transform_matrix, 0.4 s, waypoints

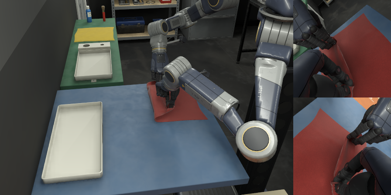R 332 -98 37, 0 0 -100, 4 100 0, 0, tips 14 39 125, 21 50 126, 7 49 126, -10 43 56, -22 42 51. L 330 41 38, 1 -1 -100, -3 100 -1, 0, tips 15 -40 125, 26 -48 125, 7 -49 126, -10 -43 56, -22 -42 51. Base. Camera 518 852 630, -10 -82 -56, -99 12 0
right matrix: -0.999 0.037 0.002 0.332 0.037 0.999 0.000 -0.098 -0.002 0.000 -1.000 0.037; gripper: 0.000; thumb: 0.014 0.039 0.125; index: 0.021 0.050 0.126; middle: 0.007 0.049 0.126; ring: -0.010 0.043 0.056; little: -0.022 0.042 0.051
left matrix: -0.999 -0.032 0.006 0.330 -0.032 0.999 -0.006 0.041 -0.006 -0.006 -1.000 0.038; gripper: 0.000; thumb: 0.015 -0.040 0.125; index: 0.026 -0.048 0.125; middle: 0.007 -0.049 0.126; ring: -0.010 -0.043 0.056; little: -0.022 -0.042 0.051
base: 0.000 0.000 0.000

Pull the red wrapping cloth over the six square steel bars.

right matrix: -0.999 0.037 0.000 0.329 0.037 0.999 0.000 -0.102 0.000 0.000 -1.000 0.013; thumb: 0.016 0.053 0.120; index: 0.022 0.044 0.123; middle: 0.006 0.044 0.122; ring: -0.009 0.040 0.059; little: -0.021 0.040 0.056
left matrix: -0.999 -0.032 0.005 0.327 -0.032 0.999 -0.005 0.046 -0.005 -0.005 -1.000 0.014; thumb: 0.016 -0.054 0.120; index: 0.023 -0.044 0.123; middle: 0.006 -0.044 0.122; ring: -0.010 -0.040 0.059; little: -0.021 -0.039 0.054
